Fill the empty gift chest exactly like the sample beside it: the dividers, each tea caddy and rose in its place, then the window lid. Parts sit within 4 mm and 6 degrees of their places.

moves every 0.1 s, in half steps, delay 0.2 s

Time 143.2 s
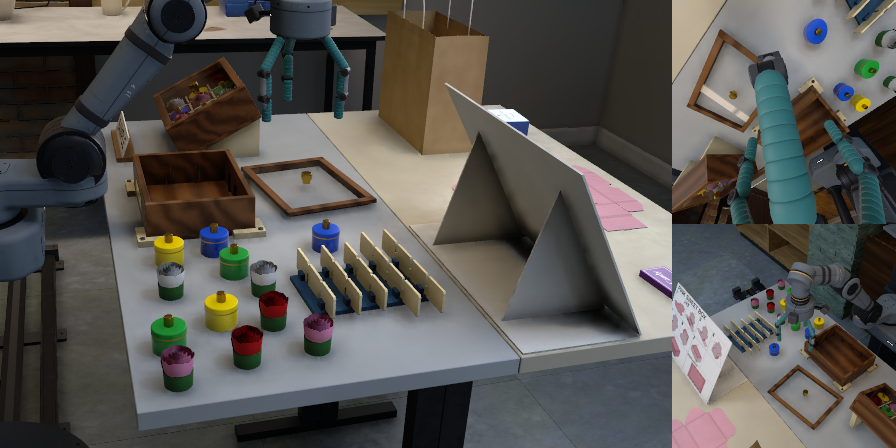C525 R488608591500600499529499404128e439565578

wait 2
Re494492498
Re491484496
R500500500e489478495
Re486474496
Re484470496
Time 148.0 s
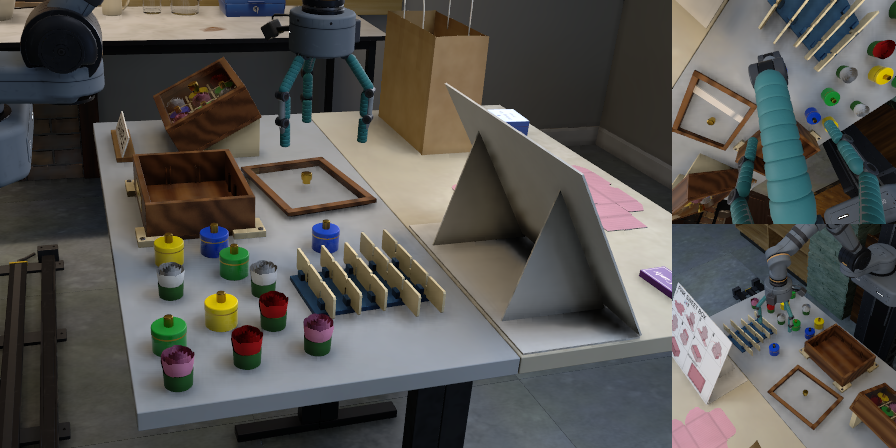C525 R498608556500600499529500404128e447510541

hold
hold
hold
hold
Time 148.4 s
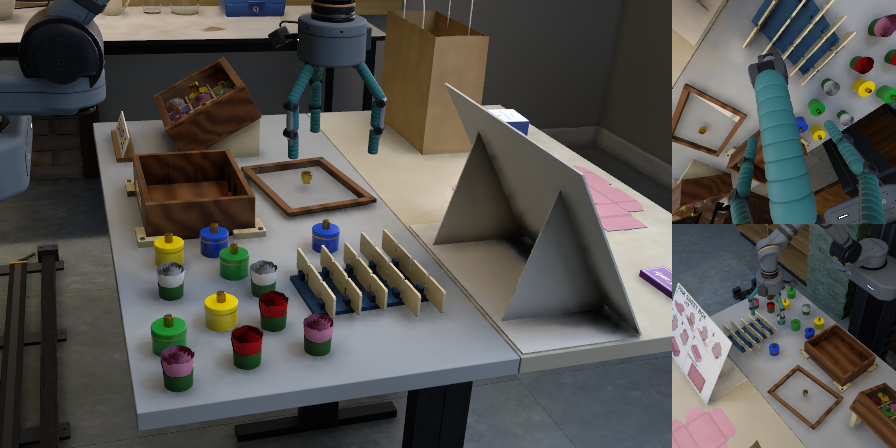C525 R500608550500600500529500404128e449510537

hold
hold
hold
R509512493500494500460
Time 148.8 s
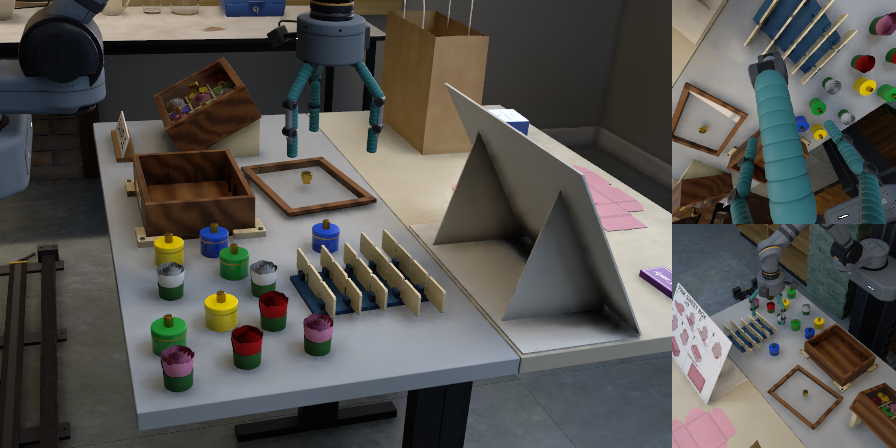C525 R500608550500600499529499404128e449510537

R520524484500488500460
R531540472500480500460
R541552465500472500460
R547558461500468500460
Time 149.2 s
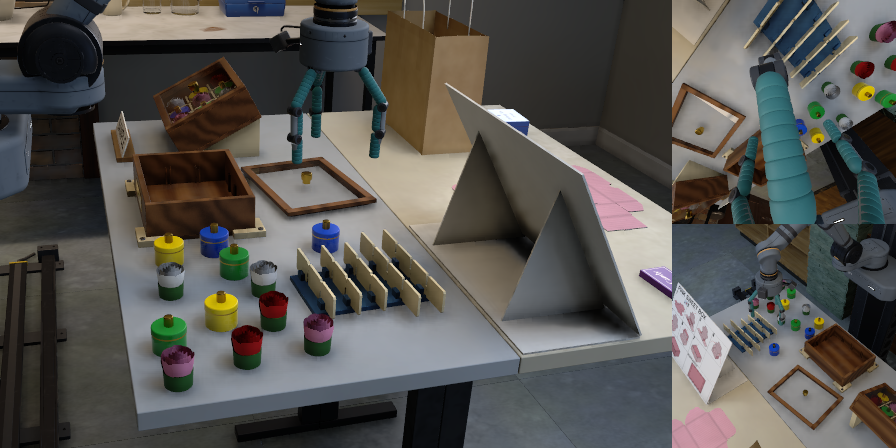C525 R503611548500600499535499406119e453513535

R549562460500468500460
R550562458501468498460
R549562460501468498460
R547558461501468498460
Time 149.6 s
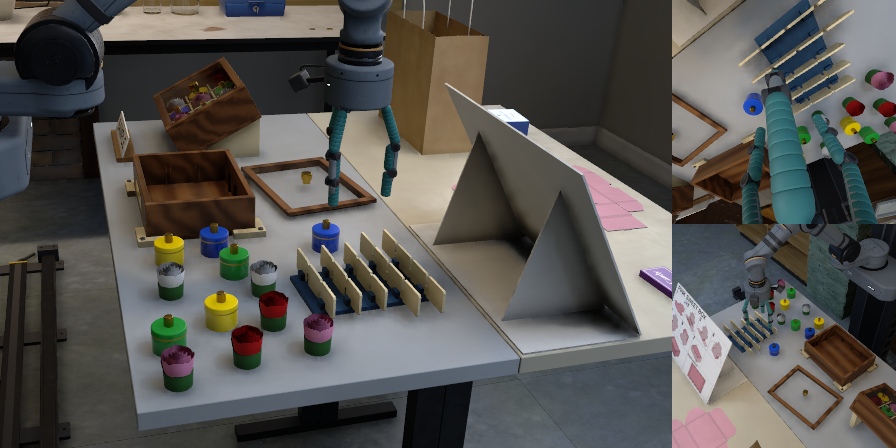C525 R513625539499600499556500417083e465523531

R544554462499470497460
R536542472499478497461
R525530482501484498500
R512514492
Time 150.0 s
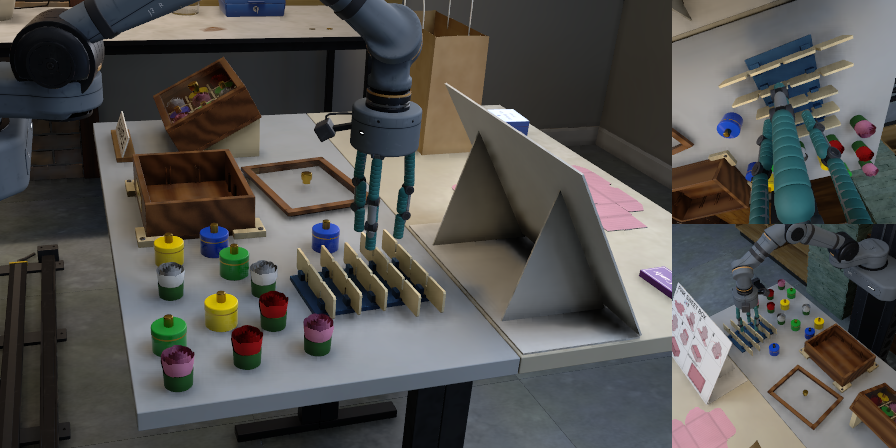C525 R523637531499600499574500433047e474535526

hold
hold
R500500500
hold
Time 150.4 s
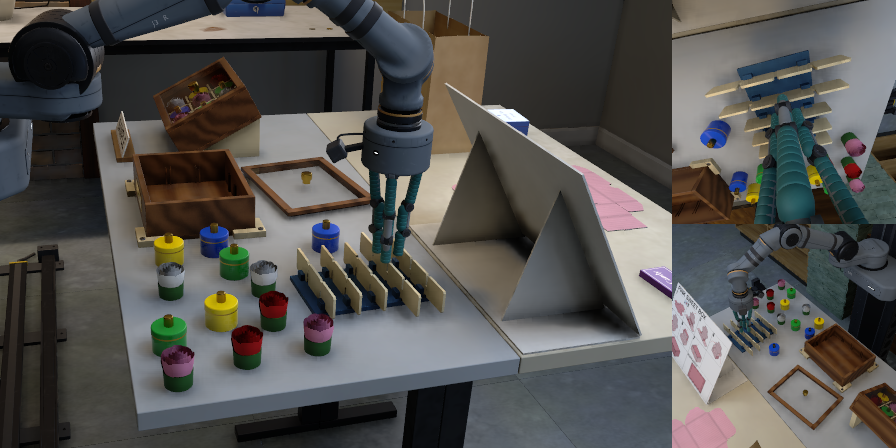C525 R525640529499600500577500436022e475537525

R501502503498498499500
R502506505
R502514505
R502520501
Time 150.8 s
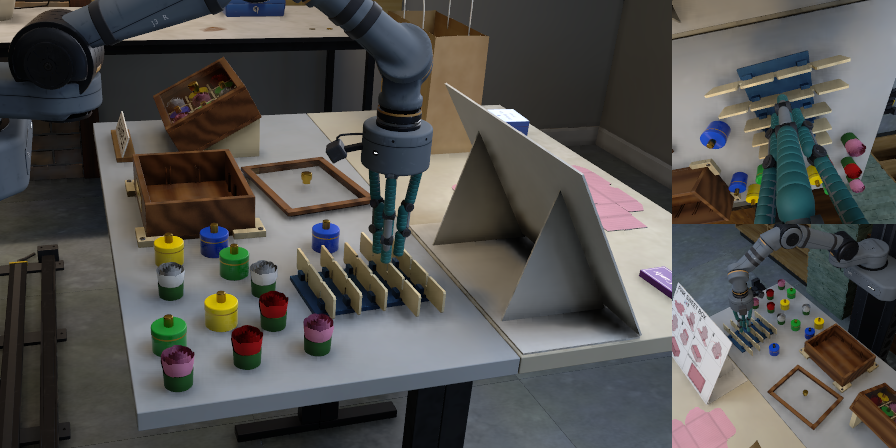C525 R526640529500600499578500437022e475538526

R501528498
R500532500
R500530500
R500524500
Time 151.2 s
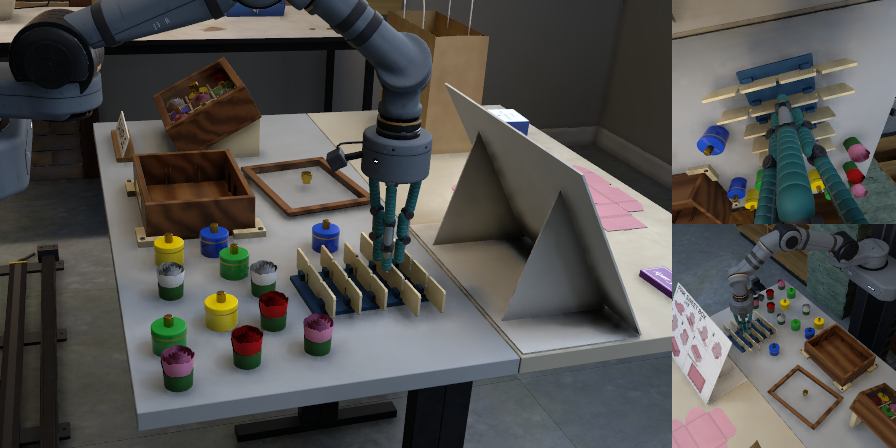C525 R526646530500600499578500437022e477541526

R500514500
hold
hold
R500498500500500500478
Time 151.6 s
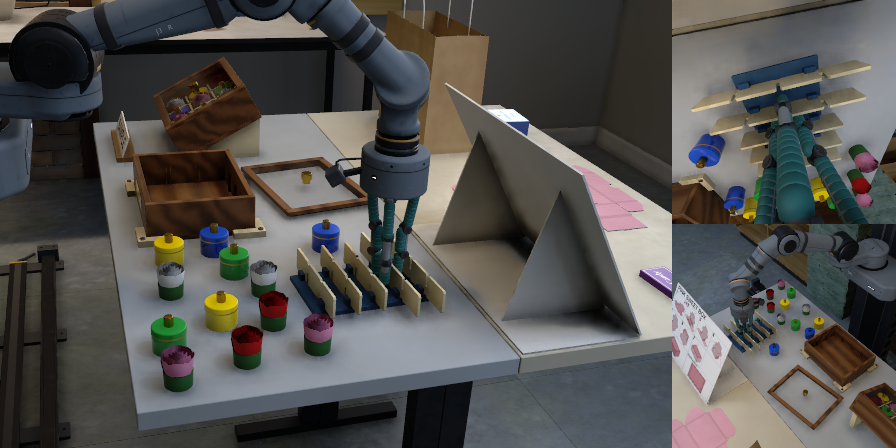C525 R526650530500600499578499437022e478543526

hold
hold
hold
hold
hold
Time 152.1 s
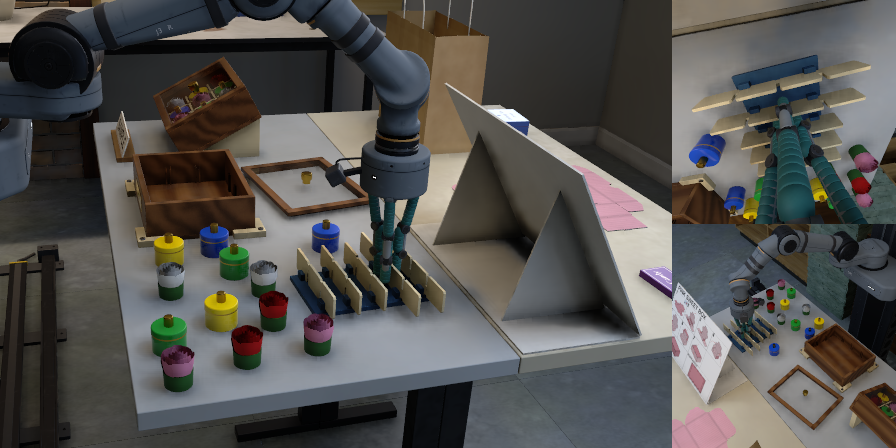C525 R526650530500600499578499437010e478543526

hold
hold
R500482500
R500460500
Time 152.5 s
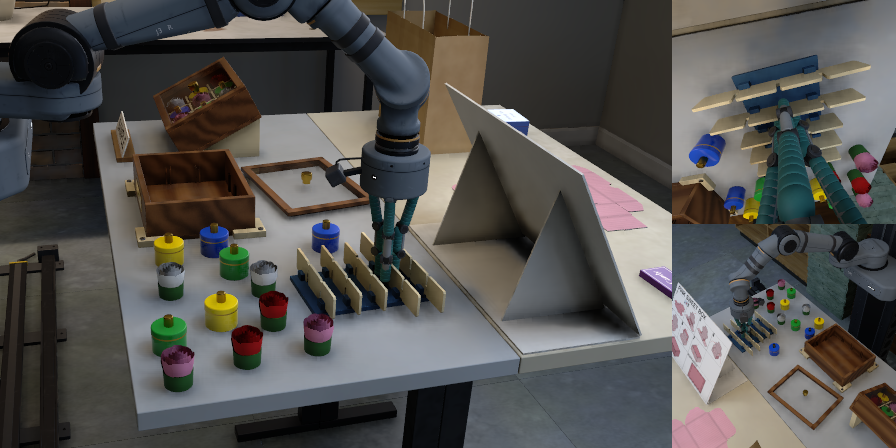C525 R526650530500600499578500437009e478543526

R500436500
R495424502
R480430516
R461448531
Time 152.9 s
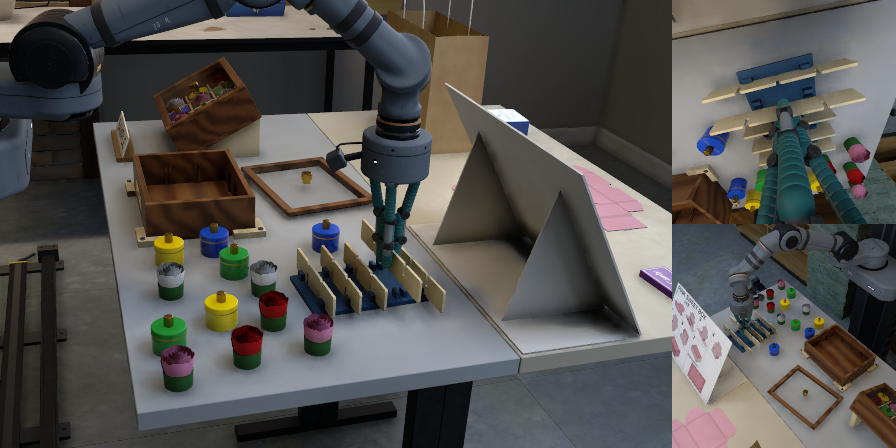C525 R526639530500600499578499437009e474535526

R441470551
R426486562497502501500
R418496565
R417500567497502501500
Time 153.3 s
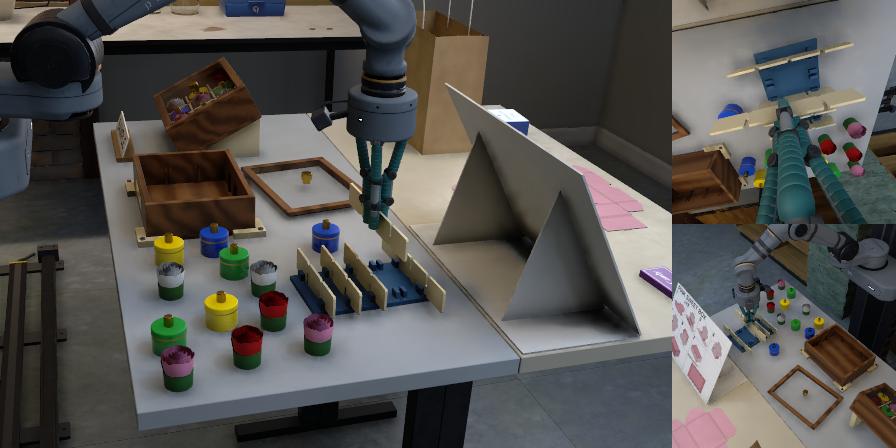C525 R516629538501600499578499437009e465523532

R418500565
R417500567499502502500
R420500566499504502500
R418502565
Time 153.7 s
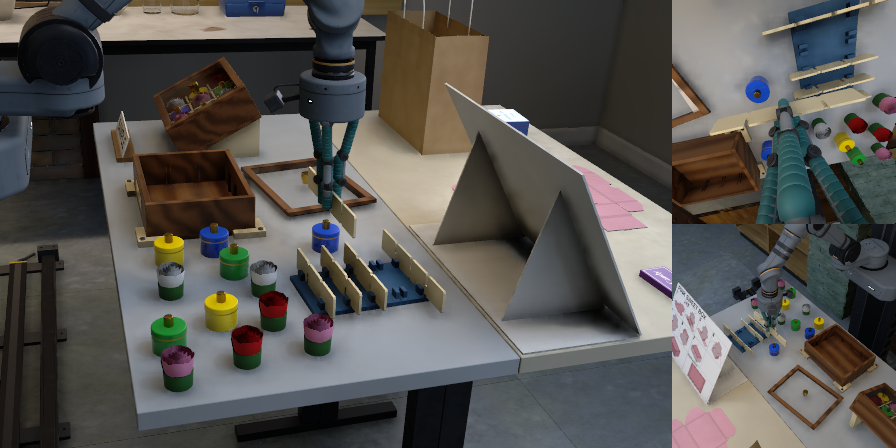C525 R498629553501600497577497436009e455515542

R418502565497502501500
R417500567
R419500568497502501500
R417500567
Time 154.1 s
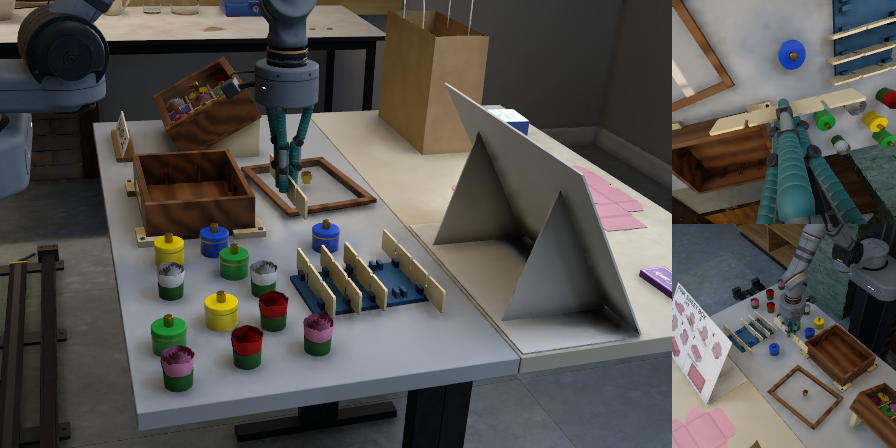C525 R480629567502600496575496434009e445511553

R418502565499502502500
R418500565500504500500
R421500564
R427500560497502501500
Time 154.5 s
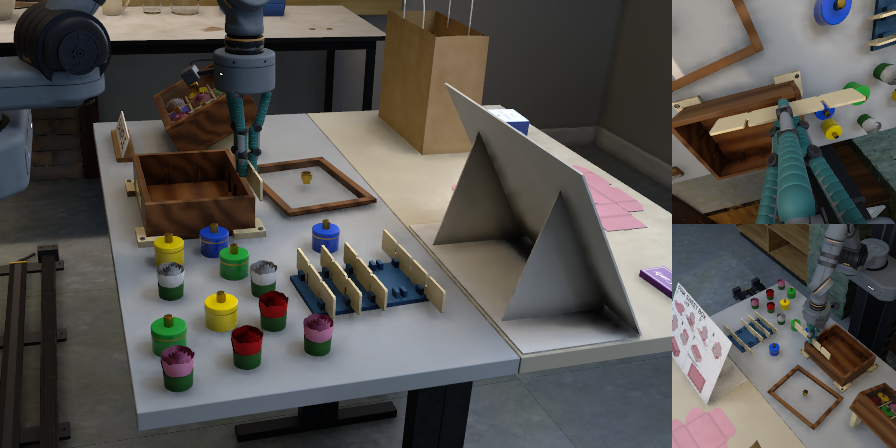C525 R462630582502600494574495433009e434508564

R444502546
R463502530
R481500514
hold
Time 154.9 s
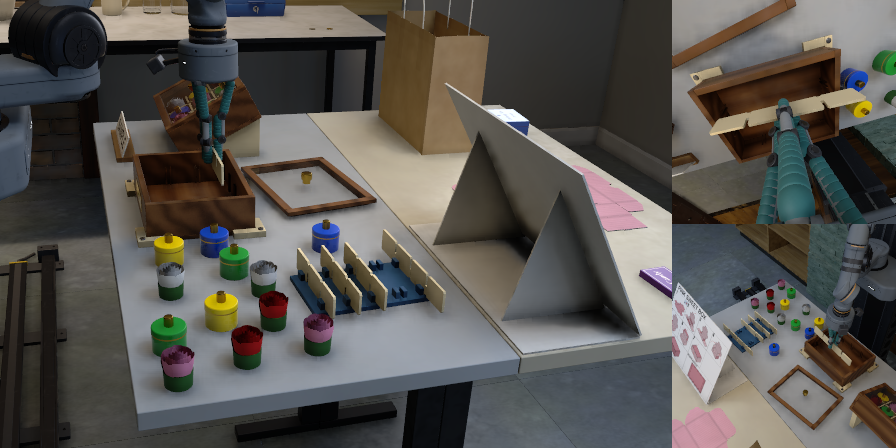C525 R448630594502600493573493432009e426508572

hold
hold
R503508497
R504518495499498497500
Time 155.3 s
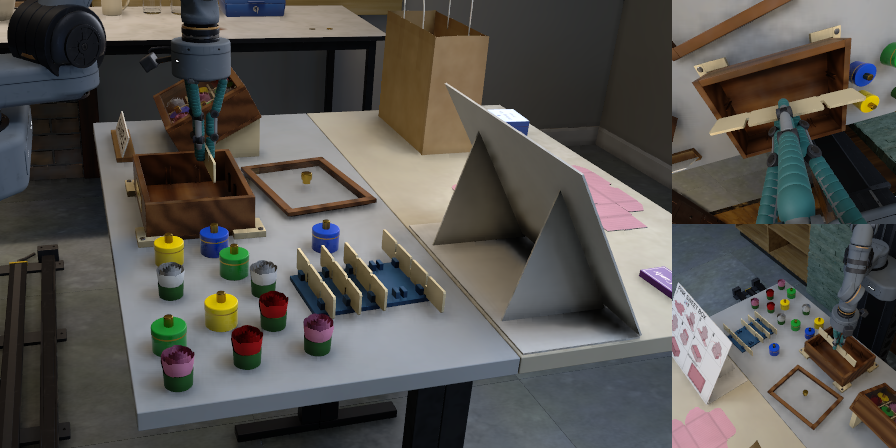C525 R446630595501600493573494432009e426508572

R503524499
R500524506
R500520506502500501500
R499518502506500500500
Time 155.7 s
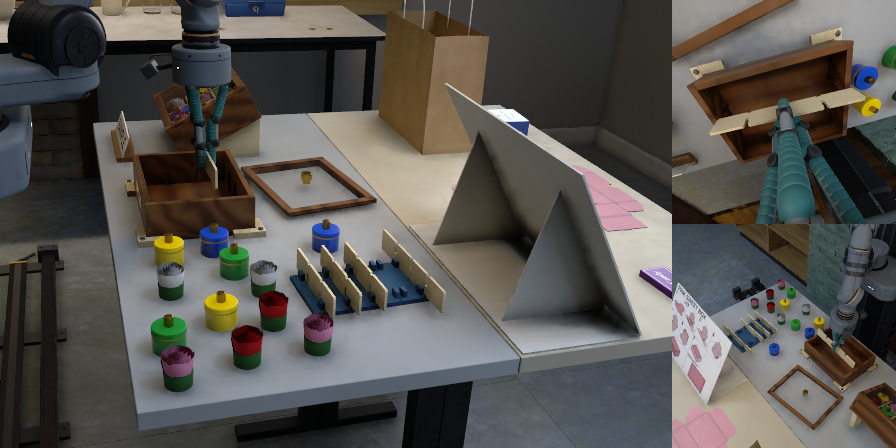C525 R447634595502600493574493433009e428511576

R501520498510500502500
R502524496507498503500
R502530496
R502534496502500501500
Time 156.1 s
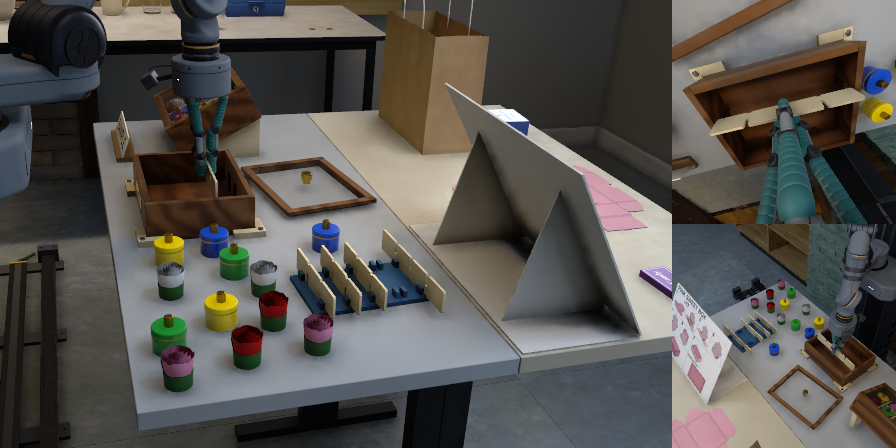C525 R447638595501600497574497433009e431513576

R500538496
R501536498
R501532498
R500524500
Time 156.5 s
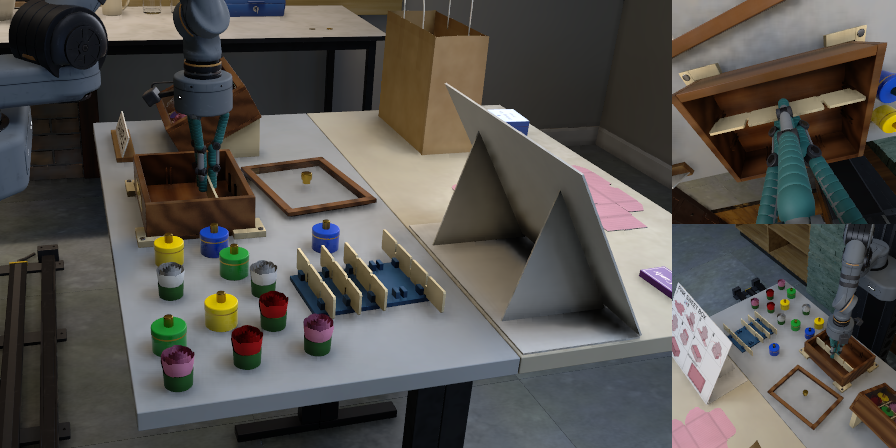C525 R447646594501600499574499433009e435518580

R500512500
hold
hold
R501504498500500500511
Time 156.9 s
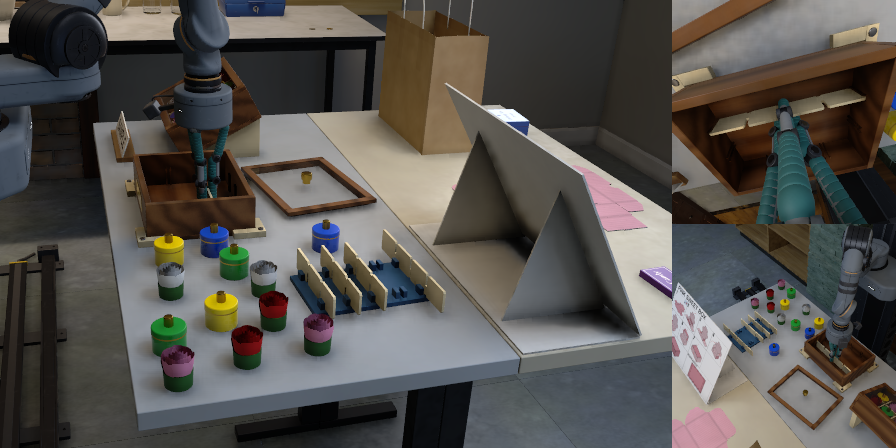C525 R447650594501600499574499433009e437520582

hold
hold
hold
hold
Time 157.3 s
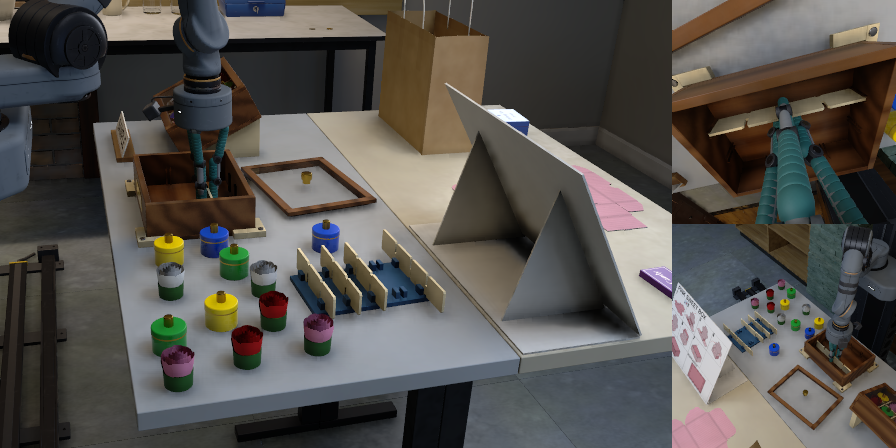C525 R447650594501600499574499433020e437520582

hold
hold
R499480502
R499458502
R500436500
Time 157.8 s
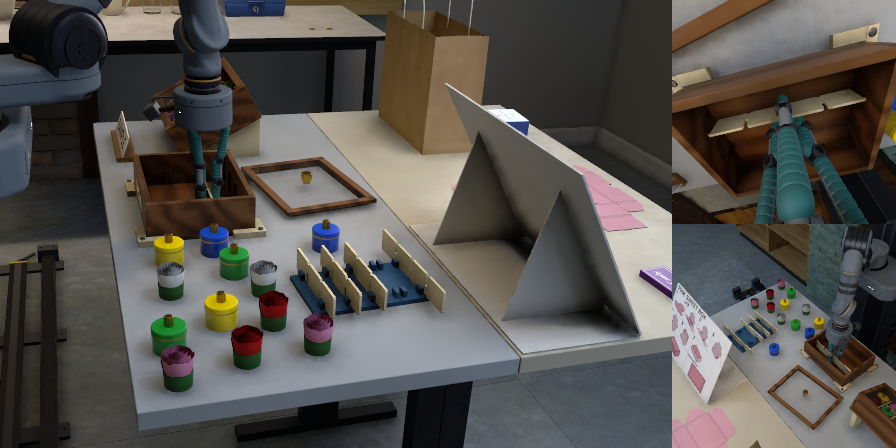C525 R447650594501600499574499433020e436519581

R506424496500500500503
R525436482
R549456466
R573480451499500502500
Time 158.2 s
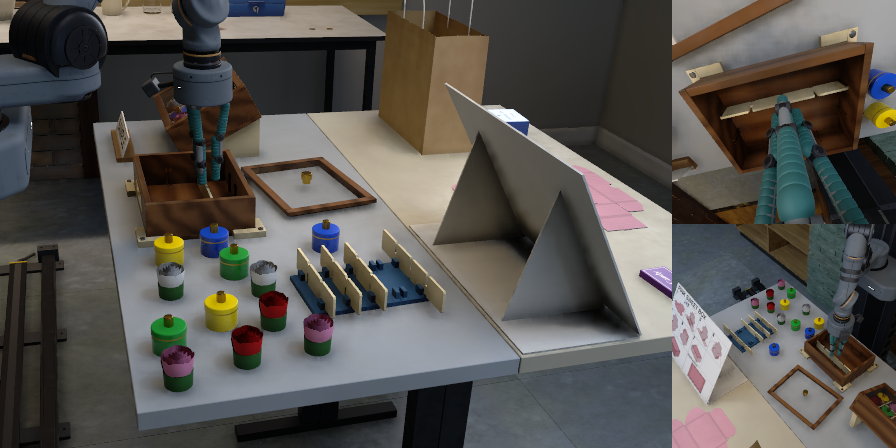C525 R448635594501600499574499433023e430510571

R588500442499498502500
R589508438
R589510438500498500500
R589510438
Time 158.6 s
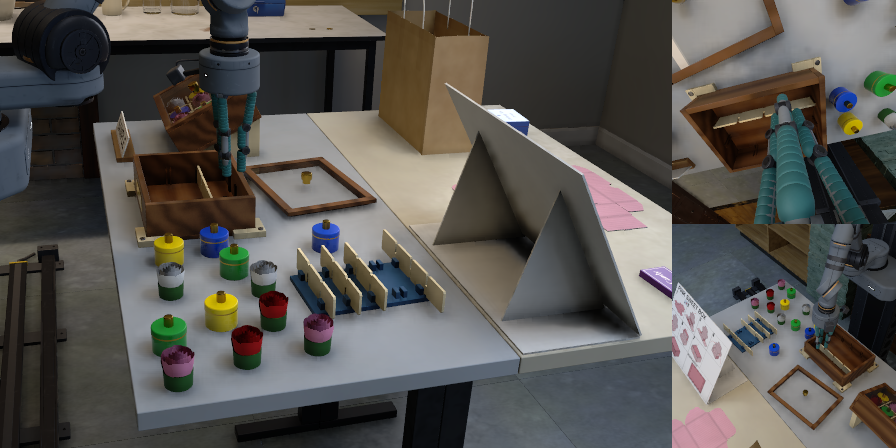C525 R464632583500600499575499434023e440511560

R589510438
R590510440499498497500
R588510440
R588510440501498498500
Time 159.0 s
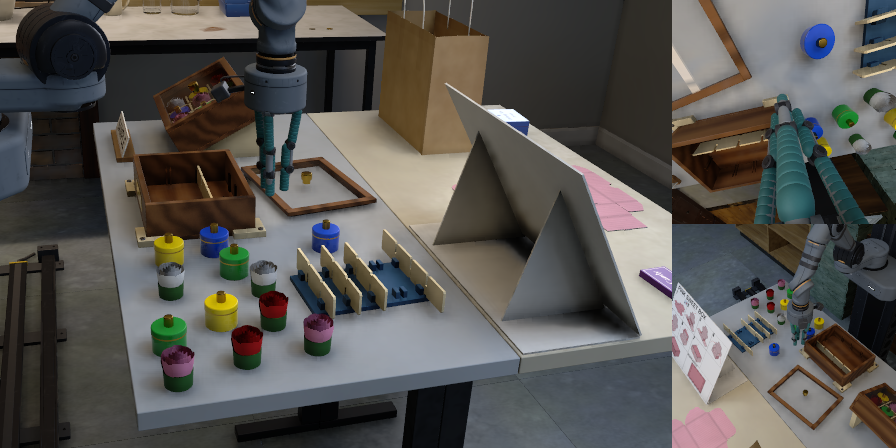C525 R484634569499600499575500434023e453516550

R588510440
R588510440500498500500
R588510440
R588510440499498497500
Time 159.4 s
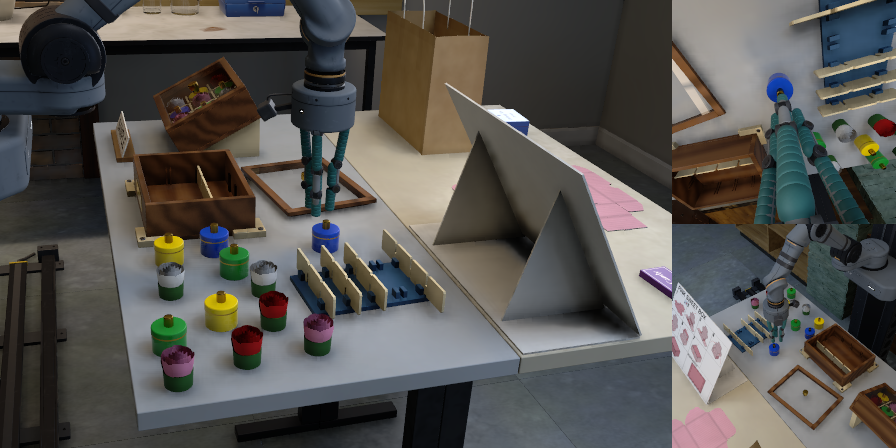C525 R503636555499600499576500435023e464525541

R588510440
R588510442501498498500
R582508446
R566506456
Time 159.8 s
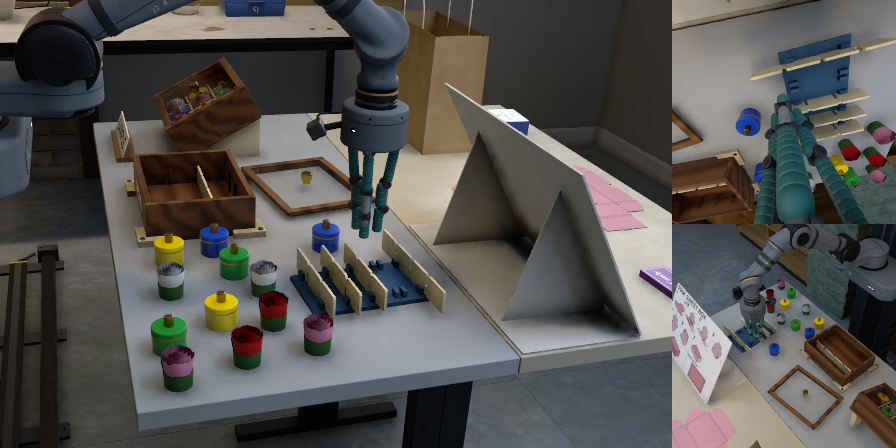C525 R522639542499600499577500436023e475538532

R547504472
R524500489
R510500498499498497500
hold
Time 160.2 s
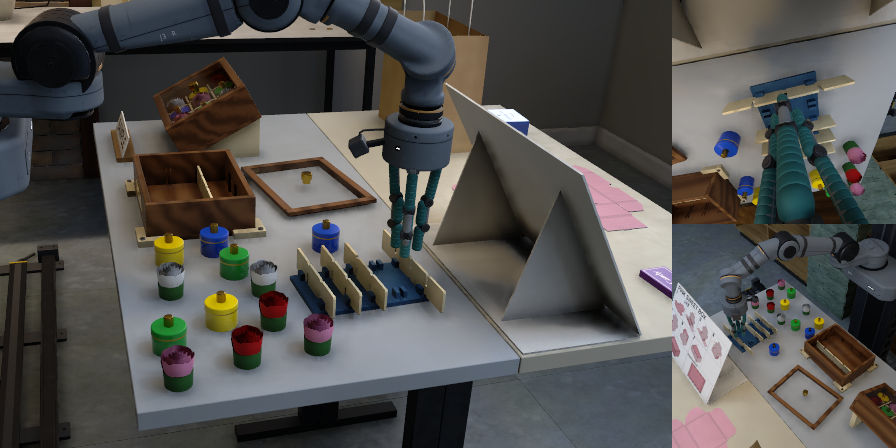C525 R535640533498600499577501437023e480550528

hold
hold
hold
R499498502
hold
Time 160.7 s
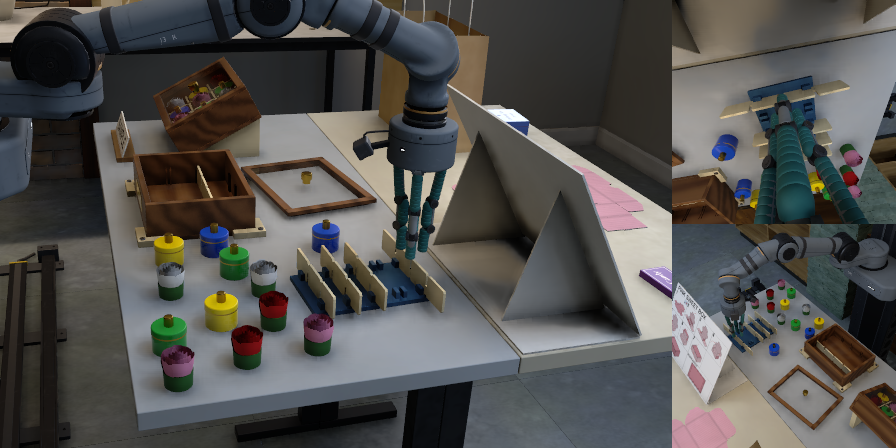C525 R535640533499600499578500437023e480549528

R499500502
hold
hold
hold
R503502499
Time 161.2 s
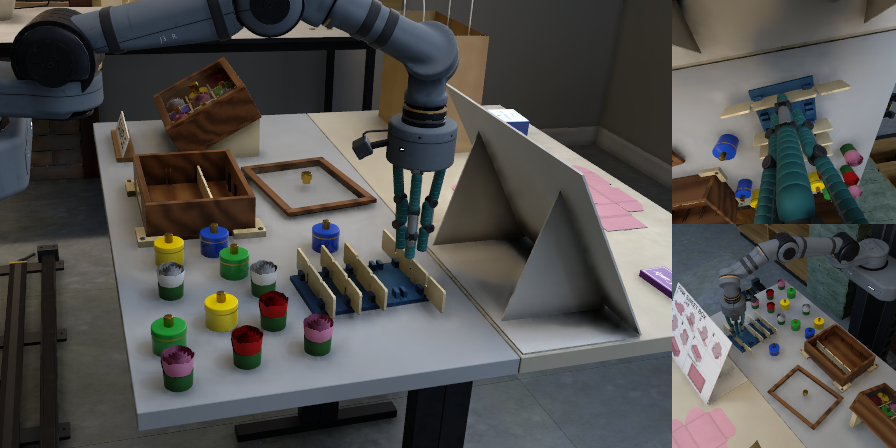C525 R535640533499600499578500437023e480549528

R503506499
R501514498
R500522500
R500528500
R500532500
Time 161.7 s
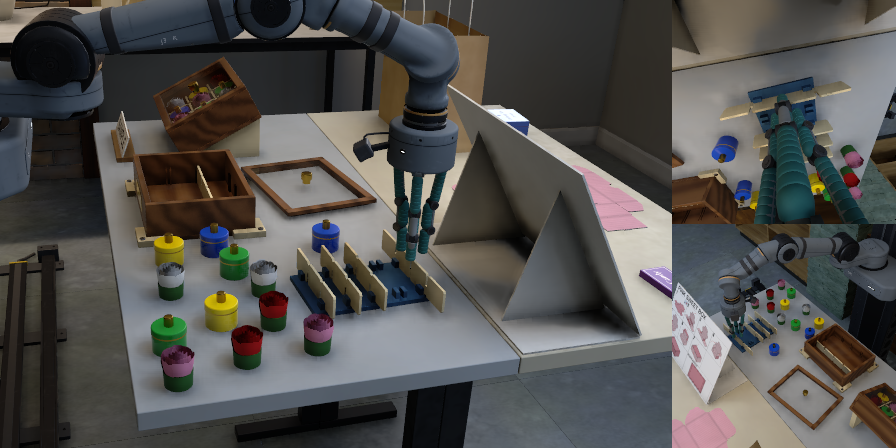C525 R535642533499600499578500437023e480551528

R500530500
R500524500500502500500
R500514500
hold
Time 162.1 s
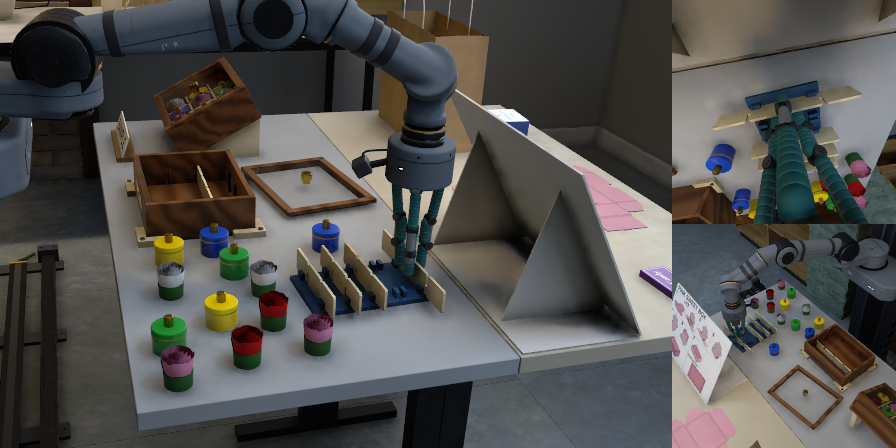C525 R535649533499600499578500437023e481555529

hold
R500498500500500500477
hold
hold
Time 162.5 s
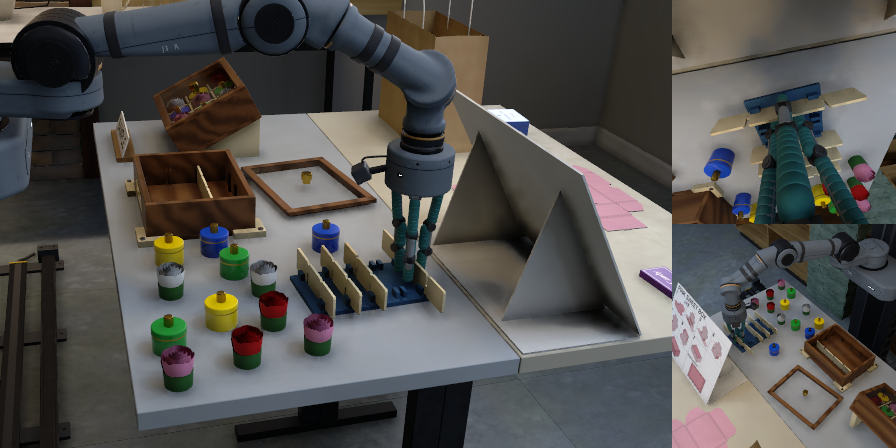C525 R535650533499600499577500437023e481555529

hold
hold
hold
hold
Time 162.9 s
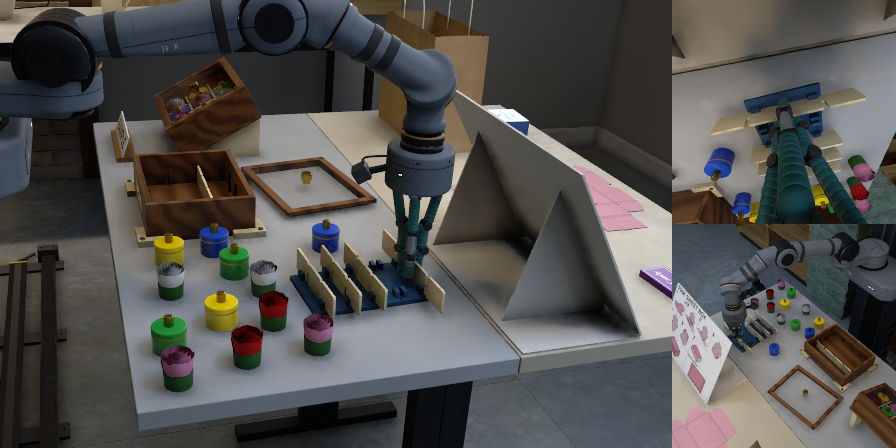C525 R535650533499600499577500437009e481555529

R500500500
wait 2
R500482500
R500458500
R500432500
